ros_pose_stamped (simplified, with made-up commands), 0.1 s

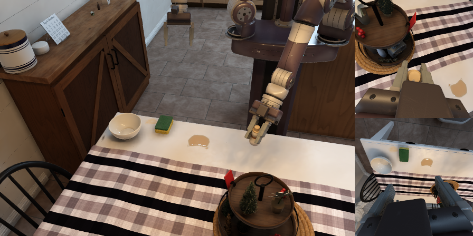R 230 -424 1133, 37 3 -93, -28 96 -8, 94. L 571 -68 976, 61 -31 -73, -45 -89 0, 29. Camera 1345 -63 1729, -71 -25 -65, -28 96 -7
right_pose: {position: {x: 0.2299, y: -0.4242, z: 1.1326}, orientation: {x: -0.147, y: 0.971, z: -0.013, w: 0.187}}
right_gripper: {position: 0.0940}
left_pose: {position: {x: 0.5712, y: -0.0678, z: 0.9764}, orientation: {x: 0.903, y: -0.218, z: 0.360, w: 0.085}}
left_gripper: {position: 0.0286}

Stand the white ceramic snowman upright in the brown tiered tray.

right_pose: {position: {x: 0.2299, y: -0.4241, z: 1.1325}, orientation: {x: -0.147, y: 0.971, z: -0.013, w: 0.187}}
left_pose: {position: {x: 0.6188, y: -0.0503, z: 0.9904}, orientation: {x: 0.909, y: -0.190, z: 0.362, w: 0.073}}
left_gripper: {position: 0.0194}
